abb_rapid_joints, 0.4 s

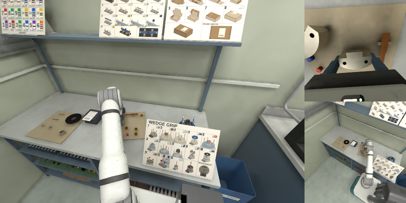R joints 63 60 68 0 53 98, 366 -606 51, -1 1 -100, 32 -95 -1, 84. Torso joints 592. Base. Head -77 36. Camera -57 64 780, 18 -79 -59, -98 -22 0
MoveAbsJ [63.0,59.8,67.8,-0.5,52.9,98.5], vmax, fine, tool0;
g_MoveTo 84.1;
Set_torso [592.5];
Set_base [0.0,0.0,0.0];
Set_head [-77.3,35.8];

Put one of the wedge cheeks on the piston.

MoveAbsJ [63.1,57.0,68.6,-0.4,54.9,98.4], vmax, fine, tool0;
g_MoveTo 73.8;
